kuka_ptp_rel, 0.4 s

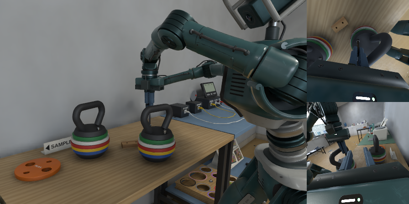R joints 80 77 -97 81 5 72 -108, 476 -326 264, 25 97 -1, 97 -25 0, 34. L joints 115 -18 -115 63 -52 75 142, 421 -153 207, -3 1 -100, -94 33 3, 6. Torso joints 376. Base. Camera 304 751 412, 11 -97 -20, -99 -12 3

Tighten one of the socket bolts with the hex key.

R: PTP_REL {A1 0.02, A2 0.06, A3 0.02, A4 0.09, A5 -0.02, A6 -0.04, A7 0.02}
L: PTP_REL {A1 -0.35, A2 0.22, A3 0.58, A4 0.25, A5 -0.92, A6 0.29, A7 -4.54}
L: GRIP(0.0)
